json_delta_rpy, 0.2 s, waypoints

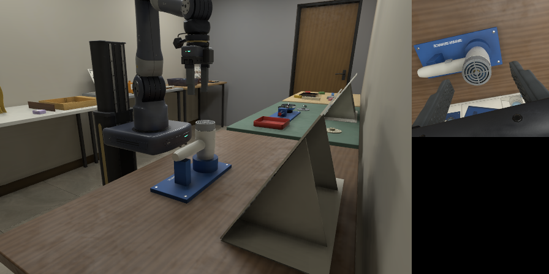R 379 -138 1106, 1 0 -100, -7 100 0, 76. Base. Camera 783 -797 1183, -48 83 -28, 87 50 0

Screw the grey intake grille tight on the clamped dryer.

{"arm": {"position": {"x": -5.0, "y": 1.9, "z": -0.2}, "rotation": {"roll": 0.1, "pitch": 0.2, "yaw": 0.0}}}
